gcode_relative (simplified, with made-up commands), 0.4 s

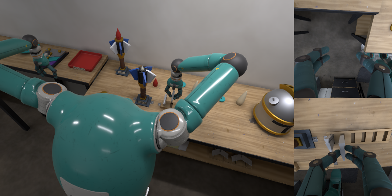R 442 -192 129, -1 0 -100, 0 -100 0, 8, tips 0 -13 145, 12 12 147, -12 13 147. L 333 574 198, 1 0 -100, 0 -100 0, 68, tips 0 43 146, 12 -42 147, -12 -42 147. Base. Camera -277 -239 948, 62 18 -77, 28 -96 0

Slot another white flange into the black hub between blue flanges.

T1 G91 G1 X3.9 Y10.1 Z96.4 A-0.2 B-0.4 C-10.7 S5.1
T2 G91 G1 X0.0 Y0.0 Z0.0 A0.0 B0.0 C0.0 S67.5
